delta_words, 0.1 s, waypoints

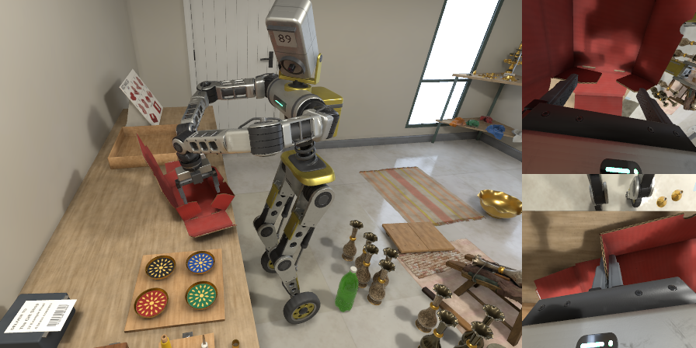R -217 663 1074, 27 96 12, 43 0 -90, 2. L -188 606 836, 16 99 7, 90 -17 39, 106. Base. Camera 706, 2 53 85, 100 -3 0

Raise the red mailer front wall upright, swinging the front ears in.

R left 10 down 4 near 6 tipaway 6 tipright 13 close 2 L right 8 down 12 tipnear 2 ccw 2 tipleft 4 close 3 B500500500
